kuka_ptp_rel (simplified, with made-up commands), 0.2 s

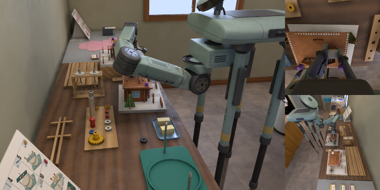R joints -12 110 71 117 64 96 79, 471 -308 144, 1 0 -100, -16 -99 0, 24. Torso joints 602. Base. Camera 739 1022 678, -22 -87 -45, -97 24 1

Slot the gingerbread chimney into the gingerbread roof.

PTP_REL {A1 0.08, A2 -0.25, A3 0.45, A4 0.20, A5 0.39, A6 -0.30, A7 -0.06}
GRIP(0.0)
